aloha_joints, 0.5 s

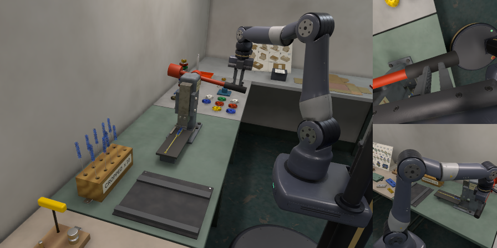R joints 45 25 73 1 81 48, 388 -319 254, 2 0 -100, -100 4 -2, 17. Torso joints 463. Base. Camera 330 963 660, 20 -87 -46, -96 -26 6
[0.777, 0.438, 1.278, 0.013, 1.408, 0.829, 0.16, 0.463, 0.000, 0.000, 0.000]

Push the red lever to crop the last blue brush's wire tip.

[0.763, 0.498, 1.347, -0.001, 1.294, 0.845, 0.16, 0.461, 0.000, 0.000, 0.001]
